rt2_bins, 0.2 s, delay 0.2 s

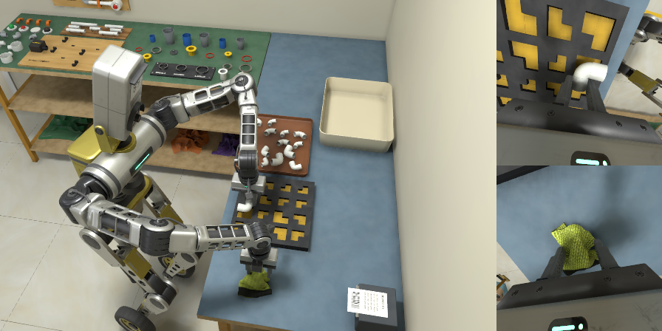R 557 -66 39, 0 0 -100, 97 26 0, 55. L 415 155 75, 0 0 -100, -97 -25 0, 26. Base. Camera 855 -704 1292, -31 61 -73, 90 44 -2

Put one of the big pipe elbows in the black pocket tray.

0 128 128 141 128 128 128 128 128 129 116 128 128 128 254 128 128 128
